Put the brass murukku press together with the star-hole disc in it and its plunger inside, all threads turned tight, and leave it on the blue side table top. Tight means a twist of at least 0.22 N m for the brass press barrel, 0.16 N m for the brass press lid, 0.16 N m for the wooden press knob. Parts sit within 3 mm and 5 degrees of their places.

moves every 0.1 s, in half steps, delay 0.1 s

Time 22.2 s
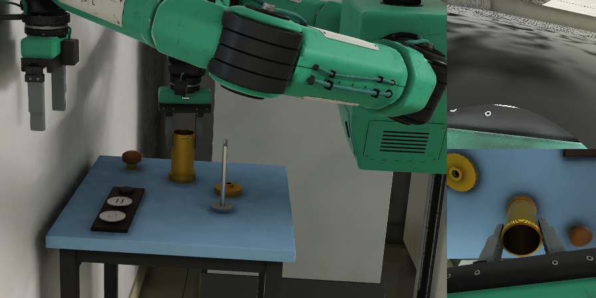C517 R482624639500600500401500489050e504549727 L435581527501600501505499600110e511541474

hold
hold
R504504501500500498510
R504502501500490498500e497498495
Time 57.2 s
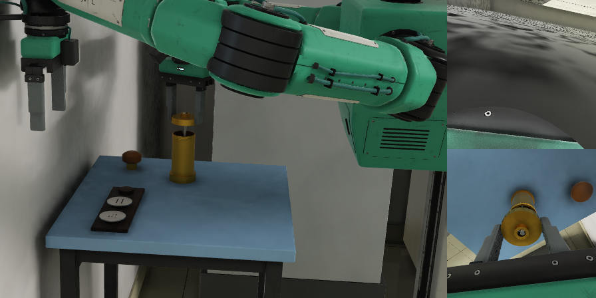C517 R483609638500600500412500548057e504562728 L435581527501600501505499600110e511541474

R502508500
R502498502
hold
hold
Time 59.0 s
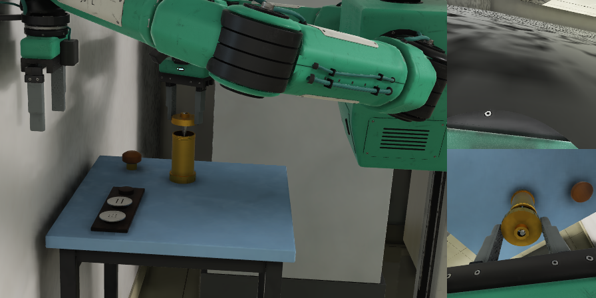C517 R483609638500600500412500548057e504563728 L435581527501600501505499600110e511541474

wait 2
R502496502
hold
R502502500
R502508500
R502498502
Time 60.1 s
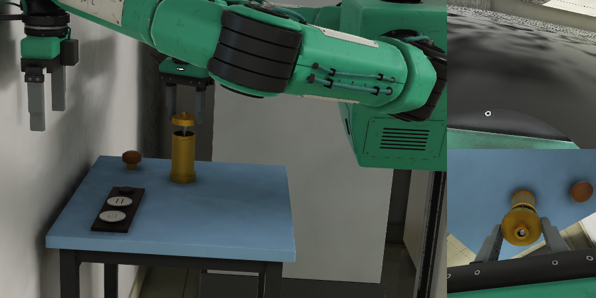C517 R483609638500600500412500548057e504563728 L435581527501600501505499600110e511541474

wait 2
R500498502
R498496502
R500498502
R502504502
R502510502
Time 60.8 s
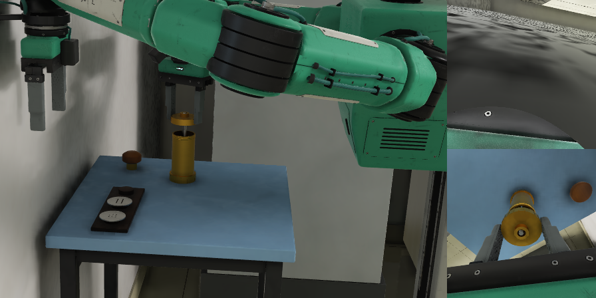C517 R483609638500600500412500548057e504563728 L435581527501600501505499600110e511541474

R502510502
R502508502
R502508500
R502510500
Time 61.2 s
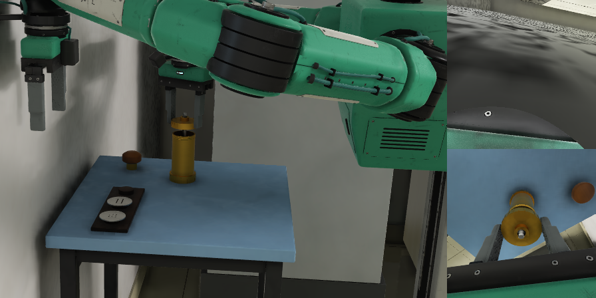C517 R483611639500600500412500548057e504564729 L435581527501600501505499600110e511541474

R502510502
R502508502
R502508502
R500510502
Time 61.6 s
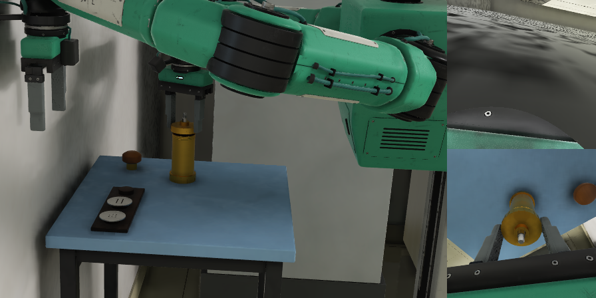C517 R483614639500600500412500548057e504565729 L435581527501600501505499600110e511541474

R500510502
R502510502
R502506502
hold
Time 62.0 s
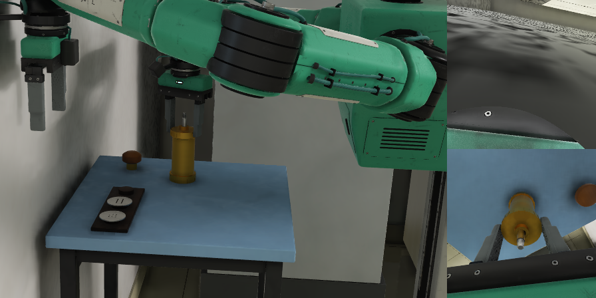C517 R483616639500600500412500548057e504567729 L435581527501600501505499600110e511541474

R502498502
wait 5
R502498500500514500500
R502502500500550500500
R502504502500580500500
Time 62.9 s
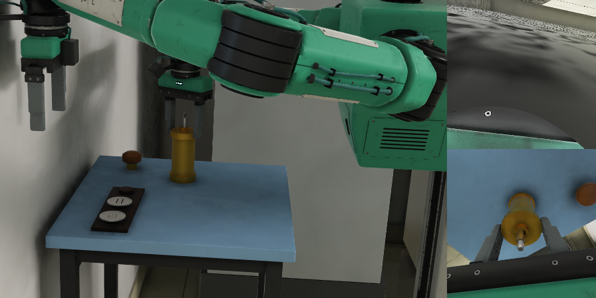C517 R483617639500600500414500551057e504567729 L435581527501600501505499600110e511541474

R502506502500590500500
R502506502500592500500
R502506502500592500500
R502504502500594500500
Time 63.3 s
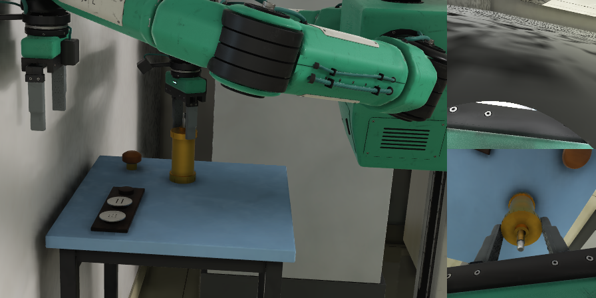C517 R483617639500600500463500593057e504568729 L435581527501600501505499600110e511541474

R502504500500594500500
R502504500500592500500
R502504500500592500500
R502504500500592498500
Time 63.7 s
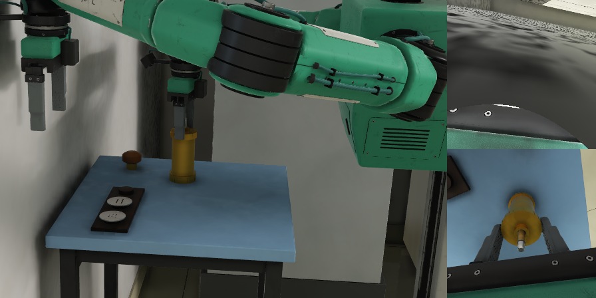C517 R483617639500600500532500595057e504569729 L435581527501600501505499600110e511541474

R502504500500592498500
R502504500500592500500
R502506500500592500500
R502506500500594498500
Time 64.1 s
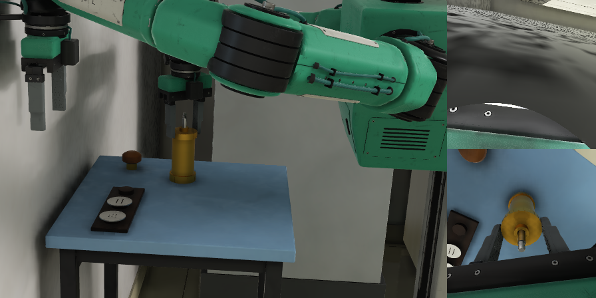C517 R483617639500600500586500552057e504571728 L435581527501600501505499600110e511541474

R502504500500594498500
R502504500500592498500
R502504500498592498500
R502506500498592500500
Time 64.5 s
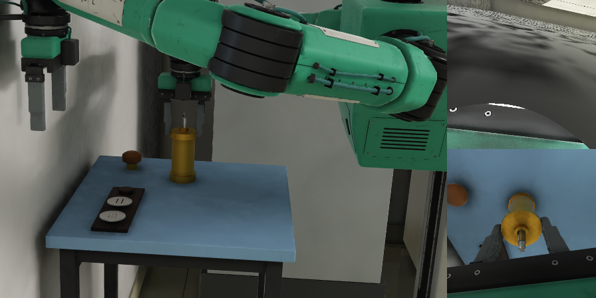C517 R482617639500600500599500483057e504572728 L435581527501600501505499600110e511541474

R502504502500592498500
R502504502500594498500
R502506502500594498500
R502504502500592498500
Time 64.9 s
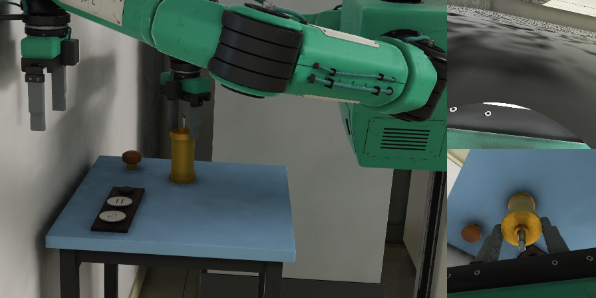C517 R482617639500600500564500423057e504573728 L435581527501600501505499600110e511541474

R502504502498592498500
R502506502498592498500
R502506502500594498500
R502504502500594498500
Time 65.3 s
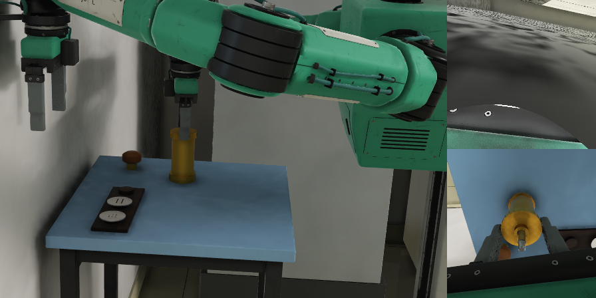C517 R483617639500600500499500400057e504575728 L435581527501600501505499600110e511541474

R502504502498592500500
R502504502498592500500
R502504502498592498500
R502506502500592498500
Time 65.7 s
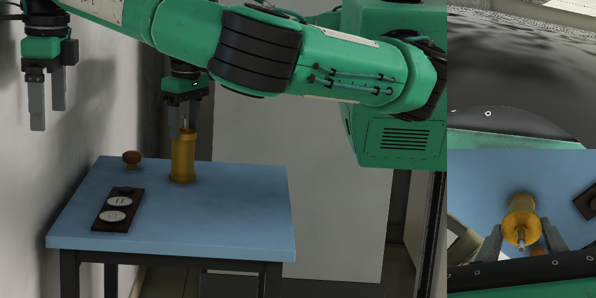C517 R483617639500600500434500424057e504577727 L435581527501600501505499600110e511541474

R502506502500594500500
R502504502498584500500
R502504502498550500500
hold
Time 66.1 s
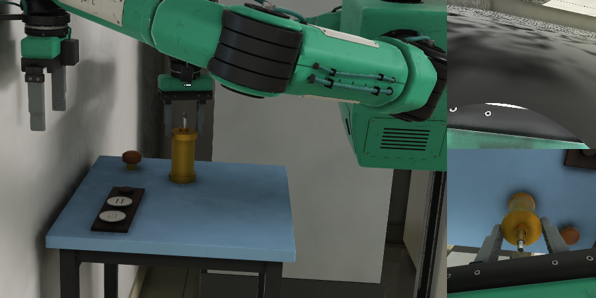C517 R483617639500600500402500482057e504579727 L435581527501600501505499600110e511541474

hold
R502498502500500500512
R502500502
R502500502498492500500
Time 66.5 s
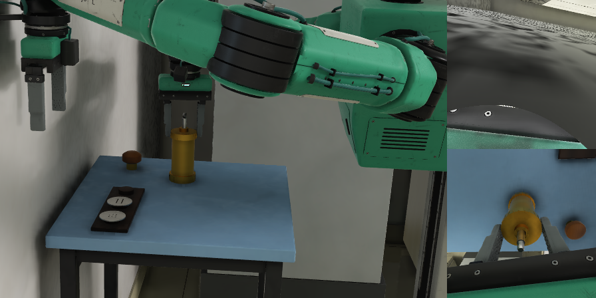C517 R482617638500600501401500489058e504579727 L435581527501600501505499600110e511541474

R504502501498452500500
R502504502498408500500
R500502502498388502500
R502500502498386502500
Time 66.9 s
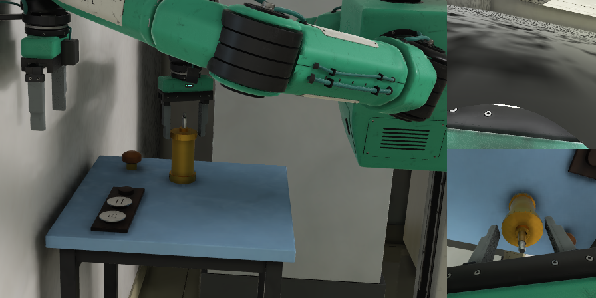C517 R483618639500600500411500455069e505579727 L435581527501600501505499600110e511541474

R502498500500386502500
R502498500500386502500
R502498500500384500500
R502500502500384500500
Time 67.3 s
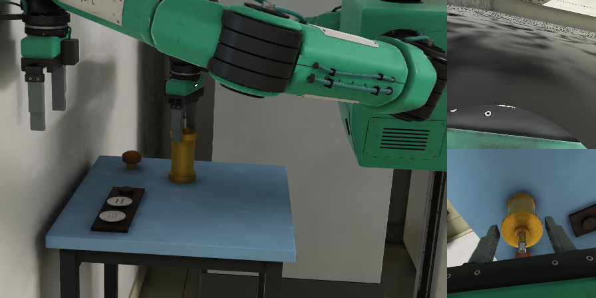C517 R483618638500600500478500402069e505578728 L435581527501600501505499600110e511541474

R502500502498386502500e500488502
R502498502498386502500
R502498502500386500500
R500498502500386500500
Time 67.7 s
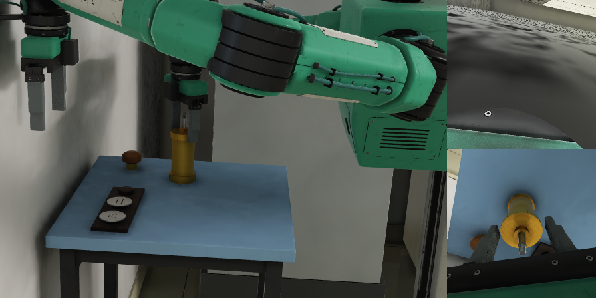C517 R483618639500600499561500421069e505575728 L435581527501600501505499600110e511541474

R500498500498386502500
R502498500498384502500
R502498502500384502500
R502498502500386500500
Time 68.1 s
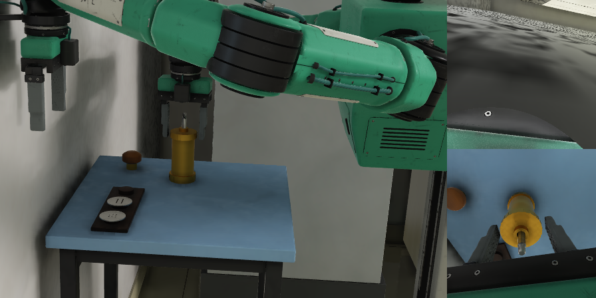C517 R483618638500600499600500497069e504575728 L435581527501600501505499600110e511541474

R502500502500386500500
R502500502500386502500e498488498
R502498502500386502500
R502498502500386500500
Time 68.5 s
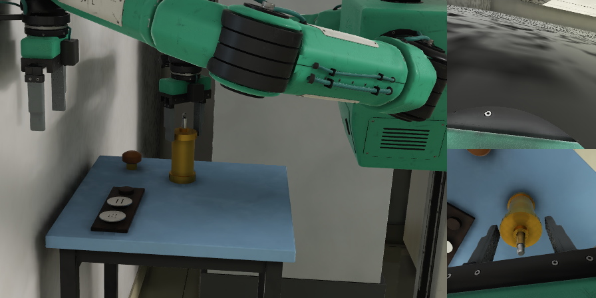C517 R483618639500600500566500575069e504573728 L435581527501600501505499600110e511541474

R502498500500386500500
R502498500498384500500
R502498502500384500500
R500500502500386502500
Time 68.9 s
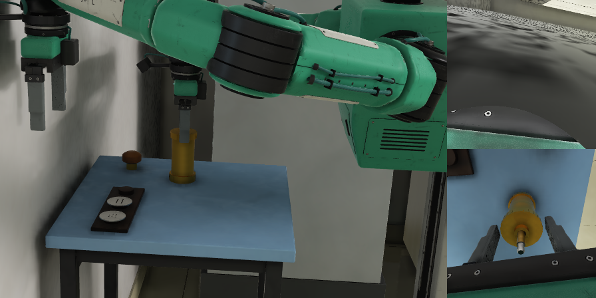C517 R483618638500600499484501599069e504572728 L435581527501600501505499600110e511541474

R500500502500386502500
R502498502500394500500e500494502
R502498502500434500500
hold
